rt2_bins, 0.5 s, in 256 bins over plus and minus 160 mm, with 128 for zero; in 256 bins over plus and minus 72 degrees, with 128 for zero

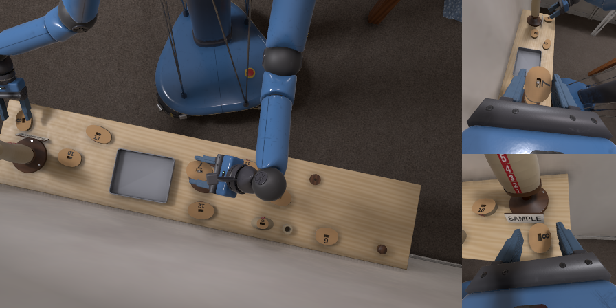R 273 -659 54, 76 -10 -64, -13 -99 0, 65. L 536 -82 315, -26 -72 -64, -94 34 0, 49. Base. Camera 596 -7 1389, -9 1 -100, 12 99 0

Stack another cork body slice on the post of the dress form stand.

0 134 129 104 128 128 128 165 128 128 72 128 128 128 168 128 128 128
